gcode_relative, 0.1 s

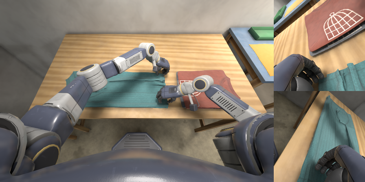R 345 -166 838, 0 0 -100, 17 99 0, 28, tips 15 26 124, 21 68 125, 4 68 125, -12 69 122, -28 71 109. L 548 -166 838, 0 0 -100, -16 99 0, 28, tips 15 -25 124, 21 -68 125, 4 -68 125, -13 -69 122, -28 -71 109. Base. Head 0 62. Camera 98 -2 1434, 47 0 -88, 0 -100 0

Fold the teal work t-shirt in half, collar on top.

T1 G91 G1 X0.0 Y0.6 Z-1.9
T2 G91 G1 X0.1 Y0.4 Z-1.9 A0.0 B0.0 C0.2 S27.9
